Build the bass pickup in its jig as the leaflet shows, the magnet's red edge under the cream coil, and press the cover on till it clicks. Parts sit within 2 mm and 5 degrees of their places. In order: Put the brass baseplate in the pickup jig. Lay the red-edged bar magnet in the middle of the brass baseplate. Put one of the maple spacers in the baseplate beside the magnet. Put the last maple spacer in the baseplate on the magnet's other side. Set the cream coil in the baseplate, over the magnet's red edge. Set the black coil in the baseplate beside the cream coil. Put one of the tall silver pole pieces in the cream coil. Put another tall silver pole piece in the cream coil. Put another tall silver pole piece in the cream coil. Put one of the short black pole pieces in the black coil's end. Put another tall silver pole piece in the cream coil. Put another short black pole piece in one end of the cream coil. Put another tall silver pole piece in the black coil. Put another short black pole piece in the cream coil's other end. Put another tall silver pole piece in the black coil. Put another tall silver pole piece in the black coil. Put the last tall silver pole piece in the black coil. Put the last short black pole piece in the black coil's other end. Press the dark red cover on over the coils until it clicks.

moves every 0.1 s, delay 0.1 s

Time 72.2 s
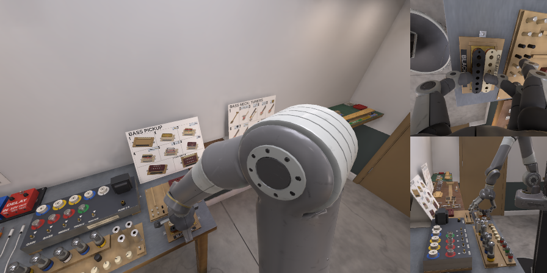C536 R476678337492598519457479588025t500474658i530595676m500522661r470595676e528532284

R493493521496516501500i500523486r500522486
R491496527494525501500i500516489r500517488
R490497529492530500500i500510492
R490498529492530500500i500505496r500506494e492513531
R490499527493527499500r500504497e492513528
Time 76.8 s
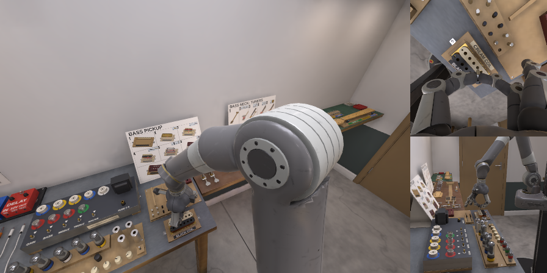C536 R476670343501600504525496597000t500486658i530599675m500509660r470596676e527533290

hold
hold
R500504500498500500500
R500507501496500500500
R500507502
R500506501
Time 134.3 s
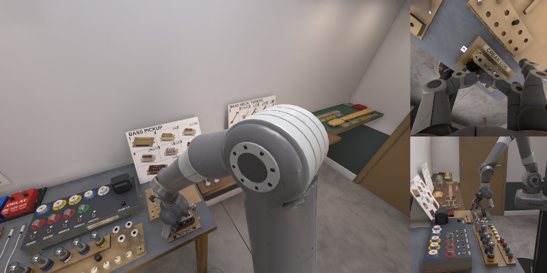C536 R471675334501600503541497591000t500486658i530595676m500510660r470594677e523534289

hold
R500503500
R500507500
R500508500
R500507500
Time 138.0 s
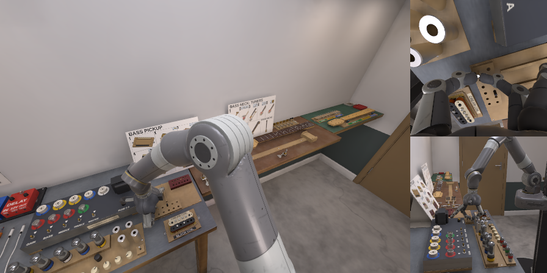C536 R441680347499600503491497600002t500486658i530625657m500511660r470625657e508547309

R500501500t500500499m500498498r500499501
Rt500502497i500495504m500495496r500495504
R500499500i500493506m500494495r500493506
R500494500t500504498i500492506m500494497r500493506
R500489500t500504498i500492506r500492506
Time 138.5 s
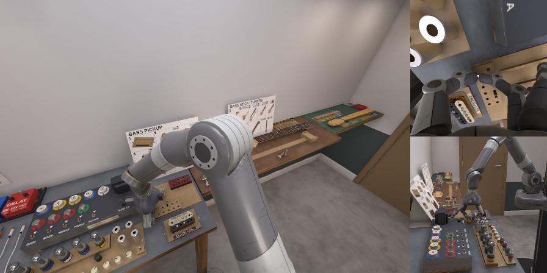C536 R441680347500600503491497600001t500486658i530620661m500510660r470620661e509547309

R500486500i500492506r500492506
R506483498500501500500i500492505r500492506
R517479495500505500500i500492505r500492505
R530481490500510500500i500492505r500492505
R541488485500514499500i500492505r500493504
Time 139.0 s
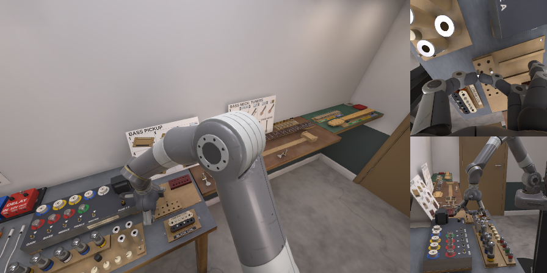C536 R445672346499600504494496600000t500486658i530608669m500510660r470609669e513542304

R547494484500516499500i500492505r500493504
R546496484500516500500i500492504
R541498486499513500500
R534500488499508499500i500496502r500497501
R523504492499504499500
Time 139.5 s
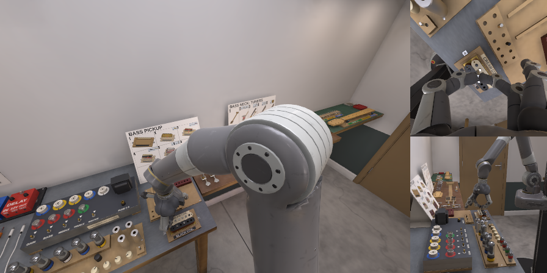C536 R470668337500600504523496597000t500486658i530597675m500510660r470600674e526532285

R511507497i500498501r500497501
R504507499r500496501
R501504500
hold
hold
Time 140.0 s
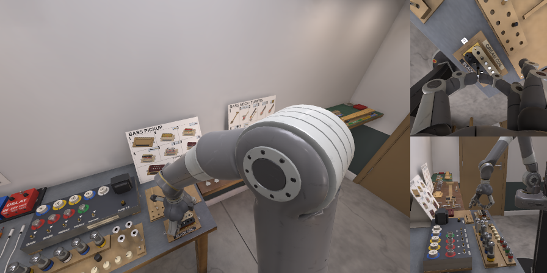C536 R475670335501600503525497597000t500486658i530594677m500510660r470594676e526532286

hold
hold
R500503500499500500500
R500507501497500500500
R500507502
R500505501
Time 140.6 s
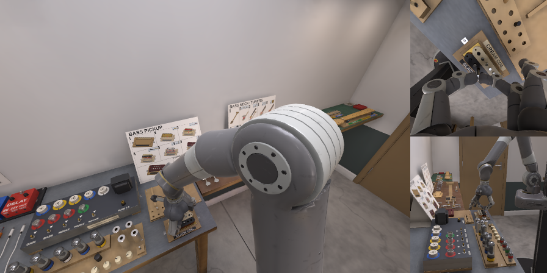C536 R475673335501600500525499597000t500486658i530594677m500510660r470594676e525533288

R500504500
R500504500
R500503500
R500502500
hold
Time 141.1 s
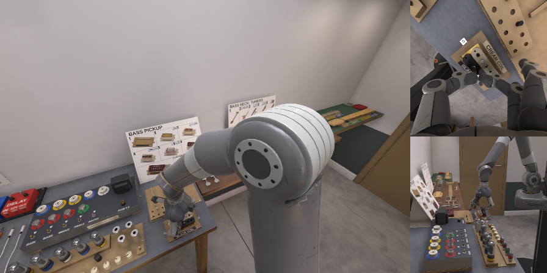C536 R475675336501600500525499597000t500486658i530594677m500510660r470594676e525534290

R500500500
hold
hold
hold
R500503500
R500506500e501503507
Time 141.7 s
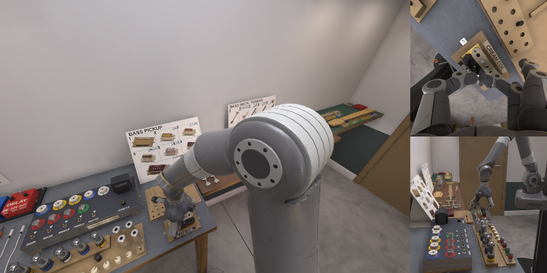C536 R475675336501600500525499597000t500486658i530594677m500510660r470594676e525534290

R500507500
R501506500
hold
R500501500
hold
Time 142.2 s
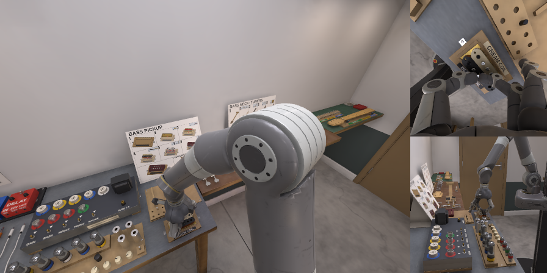C536 R475678336501600500525499597000t500486658i530594677m500510660r470594676e525535293

hold
Rt500503498m500496498
R500501500t500501499m500499499
Rt500499500m500501500
R500499500t500498500m500502500
R499494500t500496500m500504500
R496490502t500495500i500513493m500506500r500513494
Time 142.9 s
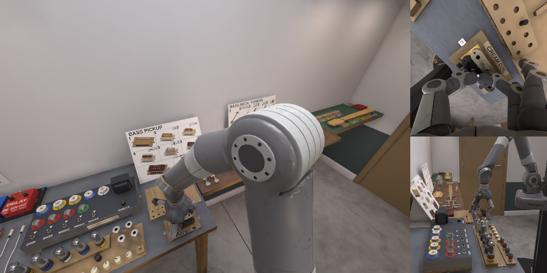C536 R475677336501600500525499597003t500485658i530594677m500511660r470594676e525535292

R486492509i500517491r500517491
R474497517t500498500i500517490r500520488
R464501524501500499500i500516489r500518488
R458503527502500500500i500514490r500514490
R458504526i500510492
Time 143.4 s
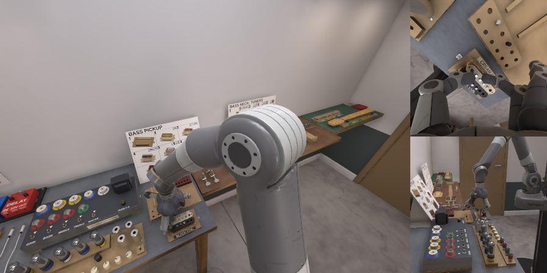C536 R461675344502600501525498597012t500481658i530616664m500516660r470619662e517540301

R463504524502500501500i500505495r500503497
R470505520i500503497r500502498
R478507515i500503497r500503497
R488509508i500503497
R496509503i500503497
